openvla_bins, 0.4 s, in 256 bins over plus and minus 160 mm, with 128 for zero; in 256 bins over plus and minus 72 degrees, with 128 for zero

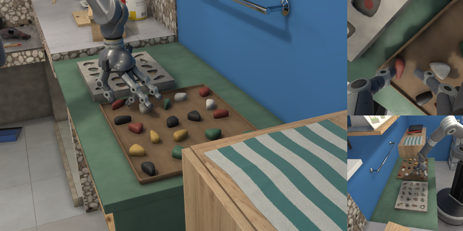R -172 -54 1439, 5 89 45, 90 15 -40, 39, tips 0 -33 176, 30 125 157, 0 30 178, -30 122 160. Base. Camera 628, -5 -89 -45

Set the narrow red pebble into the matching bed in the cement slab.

137 129 124 128 128 128 67 128 128 128 128 128 128 128 128 128 128 129 127 128 128 128
